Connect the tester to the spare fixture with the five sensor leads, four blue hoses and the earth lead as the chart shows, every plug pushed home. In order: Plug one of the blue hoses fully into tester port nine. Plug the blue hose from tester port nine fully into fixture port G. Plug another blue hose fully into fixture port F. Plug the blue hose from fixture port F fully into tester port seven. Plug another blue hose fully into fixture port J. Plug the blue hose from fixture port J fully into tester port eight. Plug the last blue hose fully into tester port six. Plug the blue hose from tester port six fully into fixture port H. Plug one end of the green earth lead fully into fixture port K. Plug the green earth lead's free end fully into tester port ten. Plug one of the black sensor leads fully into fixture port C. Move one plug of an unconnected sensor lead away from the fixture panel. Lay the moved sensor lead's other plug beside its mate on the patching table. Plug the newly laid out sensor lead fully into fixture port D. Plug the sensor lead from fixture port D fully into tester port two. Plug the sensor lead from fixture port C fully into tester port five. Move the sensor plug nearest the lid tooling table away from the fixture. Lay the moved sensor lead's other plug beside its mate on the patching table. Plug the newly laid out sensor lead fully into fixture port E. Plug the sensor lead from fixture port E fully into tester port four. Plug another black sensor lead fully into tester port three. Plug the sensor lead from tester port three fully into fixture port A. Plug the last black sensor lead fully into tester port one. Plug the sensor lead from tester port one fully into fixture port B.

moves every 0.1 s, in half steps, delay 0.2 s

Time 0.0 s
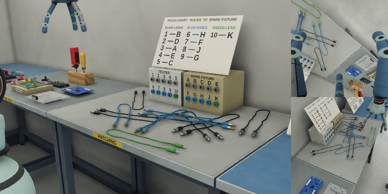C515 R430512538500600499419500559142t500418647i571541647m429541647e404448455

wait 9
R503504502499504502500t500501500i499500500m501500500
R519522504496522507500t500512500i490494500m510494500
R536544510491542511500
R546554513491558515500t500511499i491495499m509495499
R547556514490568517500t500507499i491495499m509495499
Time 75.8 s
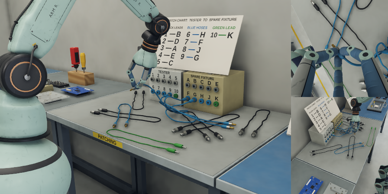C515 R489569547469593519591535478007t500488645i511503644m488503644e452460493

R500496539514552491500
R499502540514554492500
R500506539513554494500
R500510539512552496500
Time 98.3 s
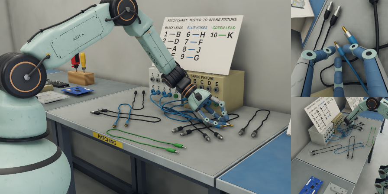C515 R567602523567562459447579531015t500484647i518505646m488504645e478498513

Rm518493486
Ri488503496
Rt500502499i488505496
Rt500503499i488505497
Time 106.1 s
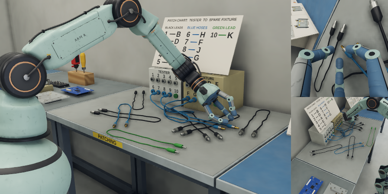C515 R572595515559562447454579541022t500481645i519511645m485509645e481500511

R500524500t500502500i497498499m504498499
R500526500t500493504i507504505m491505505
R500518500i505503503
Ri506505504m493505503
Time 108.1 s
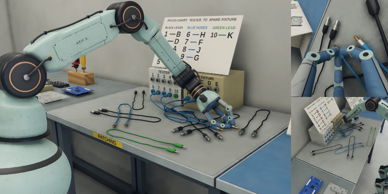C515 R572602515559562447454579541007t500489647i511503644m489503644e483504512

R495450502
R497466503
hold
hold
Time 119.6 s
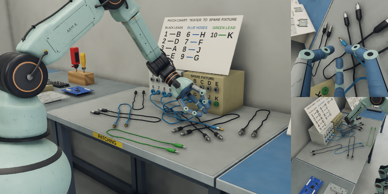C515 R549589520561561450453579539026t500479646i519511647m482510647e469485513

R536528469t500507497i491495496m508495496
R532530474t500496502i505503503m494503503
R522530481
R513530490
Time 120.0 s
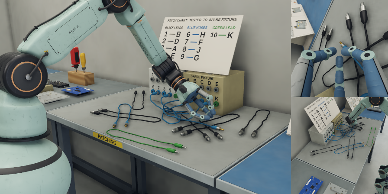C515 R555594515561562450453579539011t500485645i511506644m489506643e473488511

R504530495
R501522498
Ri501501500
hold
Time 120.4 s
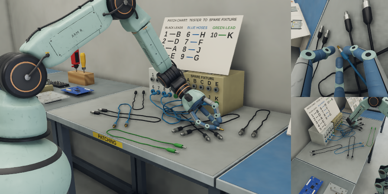C515 R558600512561562450453579539021t500481646i516509646m484509646e477493511

Ri502504501m500502501
hold
R500502500
R497502501i503505501m499503500
R494502504
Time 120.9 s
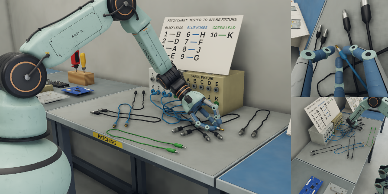C515 R558601512561562450453579539021t500480647i516507646m483508647e477494512

R492502505i503505502
R494500504i502506502
R499498502
R500502500m500502501
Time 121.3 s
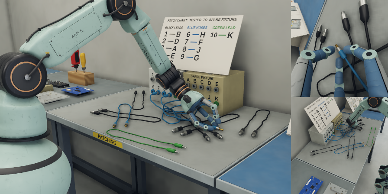C515 R557601513561562450453579539023t500480647i517508646m483509646e476493512

R500510500
R500514500
hold
Ri500507501
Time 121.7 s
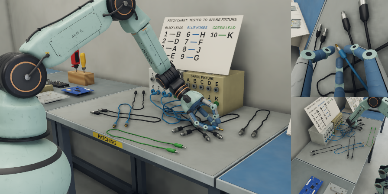C515 R557601513561561450453579539023t500480647i518508647m483509646e476493512

Ri499508501
Rt500502500i498505501m502501500
Rt500508500i482493492m517492492
Ri483493493
hold
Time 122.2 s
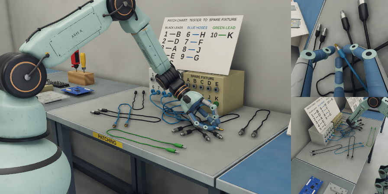C515 R557601513561562450453579539020t500481647i517507646m484507646e476494512

Ri489499496m511499496
Rt500503499i489500496
Rt500504499
Rt500505498
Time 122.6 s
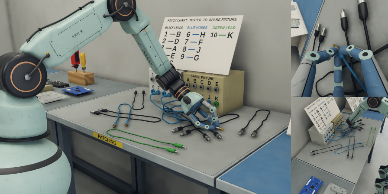C515 R557602513561562450453579539008t500487647i512502644m489502644e477494512

Rt500505498
hold
hold
R501488498
R500472500
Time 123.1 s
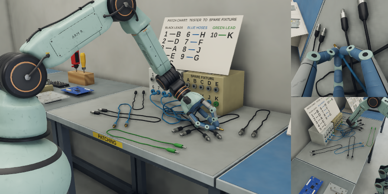C515 R557602513561562450453579539007t500489647i512502644m489502645e477494512

R497456501
R495450502
R497464503
hold
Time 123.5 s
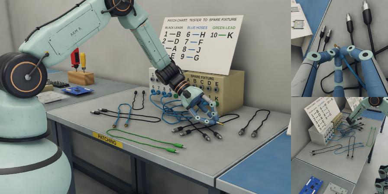C515 R557595513561562450453579539006t500491646i512503645m489503645e475490511

R500500500
hold
R500496500
R498470499
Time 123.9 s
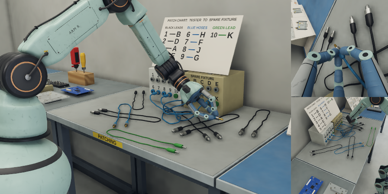C515 R557592513561562450453579539006t500491646i512503645m489503645e473487510

R493442502500498500500
R476430506498492499500
R459434512494484498500
R441450520491476501500
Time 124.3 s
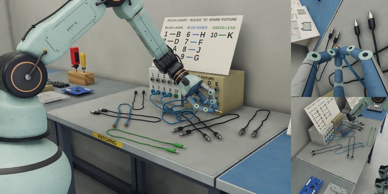C515 R556584514562561451452579539006t500491646i512503645m489503645e471483508

R429466524489472502500
R421474525489468502500
R420478524488464504500
R420480523486462503500
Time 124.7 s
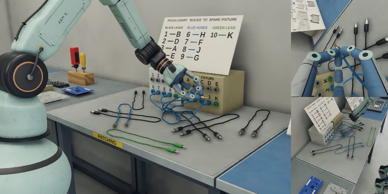C515 R542573518571558460446581523006t500491646i512503645m489503645e459471505

R420482523489462502500
R419482526489460500500
R420482529491458501500
R427490538491456501500
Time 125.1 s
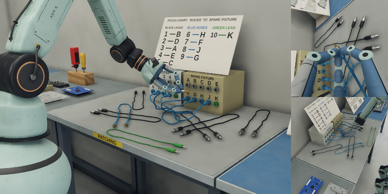C515 R525569524579556477442581499006t500491646i512503645m489503645e447461501

R436498548493456502500
R453510561494460500500
R468520571494462500500
R478526577496464500500
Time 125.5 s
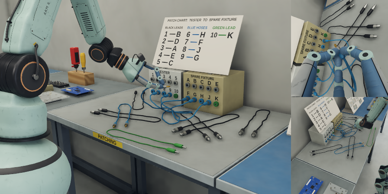C515 R509567534583556500446581475006t500491646i512503645m489503645e438456497

R487528578498466499500
R489528577498466499500
R489530577498468499500
R488530579499470497500
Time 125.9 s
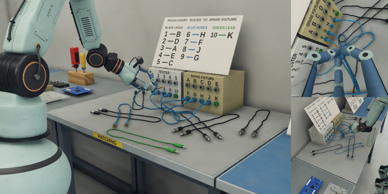C515 R505573551581555520456580459006t500491646i512503645m489503645e439459503

R488528579501472498500
R490530580503474499500
R494530577503476499500
R502534578501480498500
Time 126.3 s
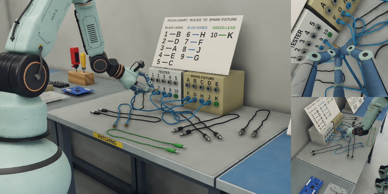C515 R501579569575555537467580450006t500491646i512503645m489503645e441465511

R512534573503484497500
R524534561503488497500
R531530548
R529524535503498499500
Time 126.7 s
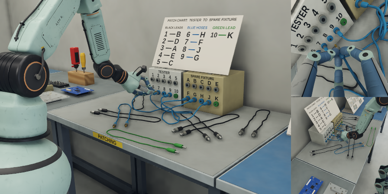C515 R502587586570553547475581446006t500491646i512503645m489504645e444473520

R525518525
R516510513
Rt500496501
Rt500493502
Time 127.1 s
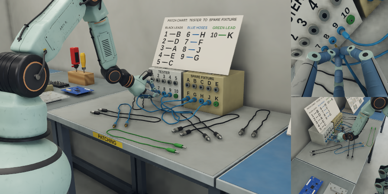C515 R508592593570552549477581447006t500491646i512503645m489504645e448481525

Rt500491502
Rt500497501
Rt500502500
Rt500505499i489500495
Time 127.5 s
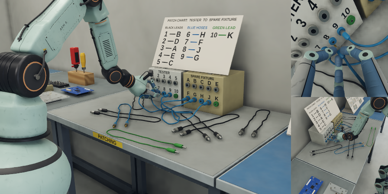C515 R508592593570552549477581447011t500484648i512503645m489504645e449481525

R501500503
hold
hold
hold
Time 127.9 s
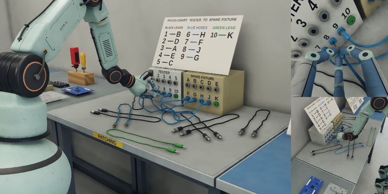C515 R508592593570552549477581447008t500488647i512503645m489504645e449481525

R507498505503504499500
R512498509503510497500
R509500510
R507502509
R506506507
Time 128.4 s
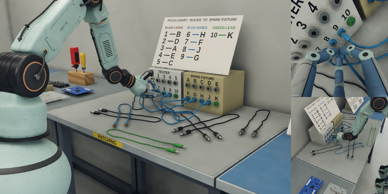C515 R509591594572551547476582448008t500488647i512503645m490506645e448482526

R506506507
R506504507
R506500507
hold
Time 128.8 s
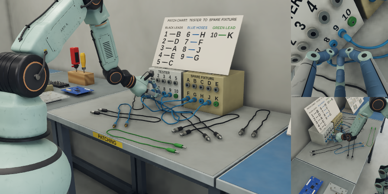C515 R510592595572551547476582449002t500488647i506502642m495506643e449484527

hold
hold
R500500500500500500500
hold
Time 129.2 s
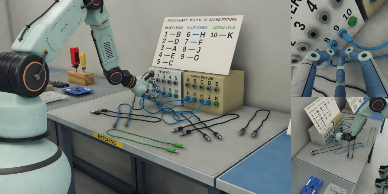C515 R510592595572551547476582449002t500488647i507502642m495506643e449484528

hold
hold
hold
R498494499t500490500i512508504m485505504
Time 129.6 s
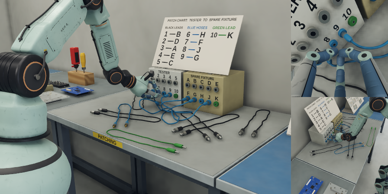C515 R510593595572551547476582448002t500488647i507502642m495506643e449484527

R491486495t500486500i516511504m478509504
R483474489m475509504
R474466485m479506502
R469458481500502500500i503502501m486504501
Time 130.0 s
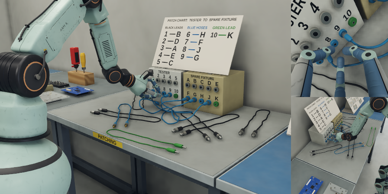C515 R509590594572551547476582448025t500478647i517510646m483512646e448482527

R469454479501508503500m498501500
R479460481502524505500m507498500
R486470486503540508500m509497500
R490478487506550513500m508497500
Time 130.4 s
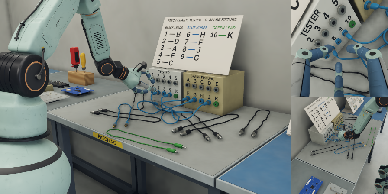C515 R502581590574551544472582451042t500474647i522513647m468516647e443474522

R492482486508554518500
R497484486508556524500
R499486487511556528500
R501488487515556534500
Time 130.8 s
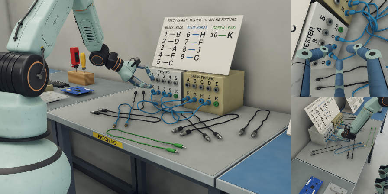C515 R501576586580558518448580469036t500474647i522513647m477513647e438472522

R502488484515556538500
R505488483517556543500
R505490483520554547500
R507492481522550549500
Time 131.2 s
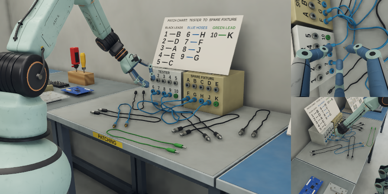C515 R500574582564577494424564506035t500474647i522513647m478513647e438472521

R507494477523548552500
R508498475525546553500
R508502475523542550500
R507514481520534542500
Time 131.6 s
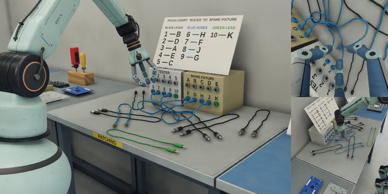C515 R500573577528595491416529545035t500474647i522513647m478513647e445471517

R506526490513522528500
R504520495508510514500
R501508498
hold
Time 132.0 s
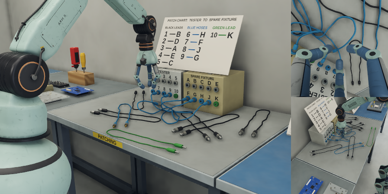C515 R501577574501600500424501565035t500474647i522513647m478513647e453472513

hold
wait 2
R488482504500502500500
R475466510500506500500
R467472513500508500500
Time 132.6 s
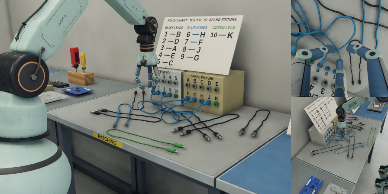C515 R501577574501600501424500565035t500474647i522513647m478513647e454473513

R467492513499506502500
R479514509499504502500
R494526504
R499520502
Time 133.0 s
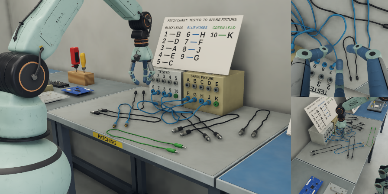C515 R494572577500600501427500568035t500474647i522513647m478513647e450470512

hold
R500500500
hold
R500502500t500506500i495497500m505497500
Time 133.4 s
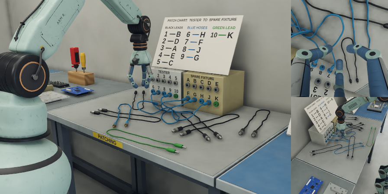C515 R493576577500600500428500569035t500474647i522513647m478513647e451471513

R500512500
R503524499t500506500i495497500
R503534499t500508497i490494496m511494495
R501542498t500501500i499499500m501499500
R501546498
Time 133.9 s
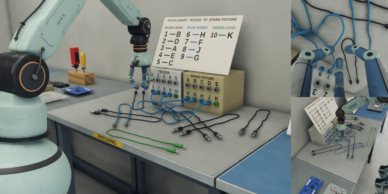C515 R494578577500600501428500569025t500480647i518511647m482510647e451472514

R501544498
R502532501m498501500
R502520501
R500512500
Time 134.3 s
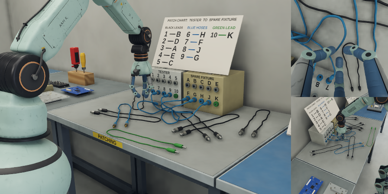C515 R494588577500600500428500569021t500481647i516509647m484509647e454476517

hold
hold
hold
Rt500505500i495497500m504498500
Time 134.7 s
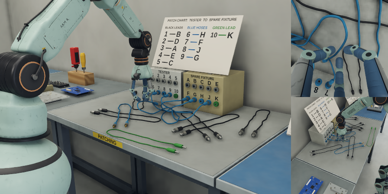C515 R494591577500600501428500569022t500481647i516509647m483509646e454477518

hold
Rt500506500i495497500
Rt500505500i495497500m504498501
Rt500505500i495497500m504498501
Rt500506500i495497500m504498500
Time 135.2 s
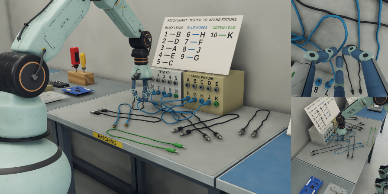C515 R494591577500600501428500569012t500487647i512507647m487507646e454477518

Rt500506499i495497499m506497499
Rt500505499i495497499m506497499
Rt500506500i495497500
Ri494496499m505497499
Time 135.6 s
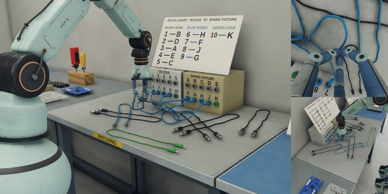C515 R494591577500600501428500569001t500493647i507504647m492505647e454477518

Rt500507499i493496498m506496499
hold
Rt500505498i495496497
Rt500518490i478487485m520488486
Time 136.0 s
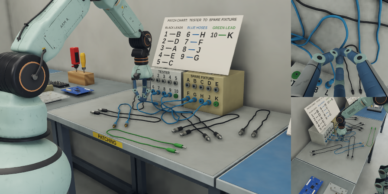C515 R494591577500600501428500569000t500494649i506505649m493505649e454477518

Rt500530479i465479468m533480469
Rt500538469i457474452m541476454
Rm540476455
hold
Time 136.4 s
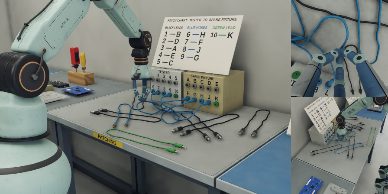C515 R494591577500600501428500569000t500496648i505504649m494504648e454477518

Rt500536471i459474453
R496490494
R488472480501500498500
R481466465
R480478452503500499500
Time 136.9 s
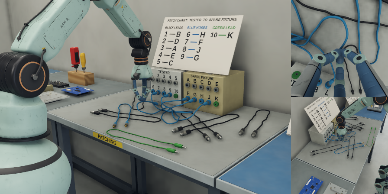C515 R494590577500600501428500569000t500496648i504505649m495504648e454476517

R486502447
R490528453t500502499i498497498m502498499
R491546462497500501500t500500499i499497498
R490554470
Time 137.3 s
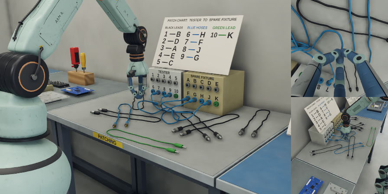C515 R490586567501600502428499569000t500496648i504505649m495504648e450468510

R492550477497500501500t500501498i498498498m503498498
R494540483497500501500t500539470i456474453m541476455
R495526490m541476454
R497512497i458475454m540477456
